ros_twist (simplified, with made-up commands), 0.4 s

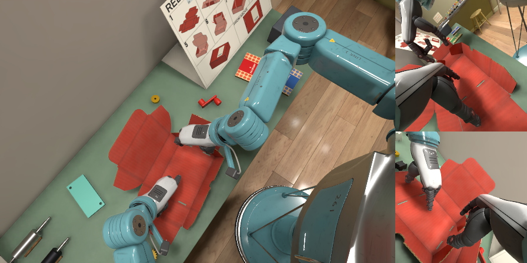R 502 -53 92, 0 0 -100, 99 15 0, 41, tips 15 8 124, 16 85 125, 6 44 74. L 518 88 21, 0 1 -100, 6 100 1, 71, tips 15 12 123, 15 -104 124, 6 -44 74. Base. Camera 417 109 770, 13 -29 -95, -91 -42 0

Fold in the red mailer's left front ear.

right_twist: {linear: {x: 0.002, y: 0.009, z: -0.024}, angular: {x: 0.00, y: 0.00, z: 0.00}}
right_gripper: {position: 0.041}
right_thumb: {thumb_x: 0.000, thumb_y: 0.000, thumb_z: 0.000}
right_index: {index_x: 0.000, index_y: 0.000, index_z: 0.000}
right_middle: {middle_x: 0.000, middle_y: 0.000, middle_z: 0.000}
left_twist: {linear: {x: 0.000, y: 0.000, z: 0.029}, angular: {x: 0.00, y: 0.00, z: 0.00}}
left_gripper: {position: 0.062}
left_thumb: {thumb_x: 0.002, thumb_y: -0.028, thumb_z: 0.005}
left_index: {index_x: 0.000, index_y: 0.016, index_z: 0.004}
left_middle: {middle_x: 0.000, middle_y: 0.000, middle_z: 0.000}
cmd_vel: {linear: {x: 0.000, y: 0.000}, angular: {z: 0.000}}
